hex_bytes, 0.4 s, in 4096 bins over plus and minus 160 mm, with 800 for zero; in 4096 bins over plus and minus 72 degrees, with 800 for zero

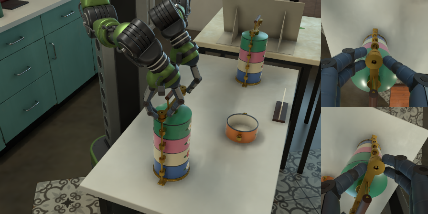R 5 558 821, -1 100 0, -100 -1 -2, 24, tips 0 -20 144, 12 20 146, -12 21 146. L 69 557 963, -1 100 1, 87 2 -48, 25, tips 0 22 145, 12 -20 146, -12 -20 147. Base. Camera 842, 0 55 84, 100 0 0

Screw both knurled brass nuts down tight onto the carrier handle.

80380380B80F8067E9E0580080F80880081480F8007D47FF7FA8108008007FE7E4DE28007B97FA8008497F180084F7F2800800800
